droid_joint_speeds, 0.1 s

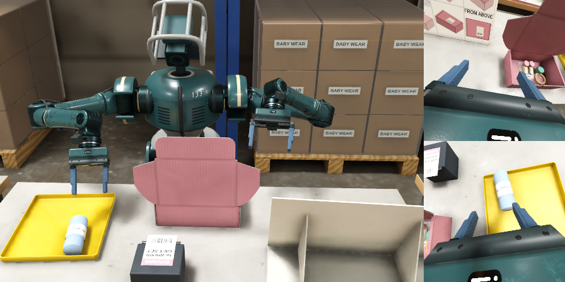R joints 97 56 -82 106 -112 74 48, 572 -247 117, 65 5 -76, 8 -100 0, 76. L joints 56 74 -22 132 -109 80 38, 455 288 189, 79 -16 -59, -20 -98 0, 107. Torso joints 211. Base. Camera 1672 96 827, -89 1 -45, 2 100 -1

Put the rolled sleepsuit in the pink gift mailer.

[-0.23, 0.00, 0.00, -0.51, -0.16, -0.61, -0.49, 0.31, -0.01, 0.01, 0.01, 0.00, 0.01, -0.01, 0.00, 0.03, 0.000, 0.000, 0.000, 0.00]
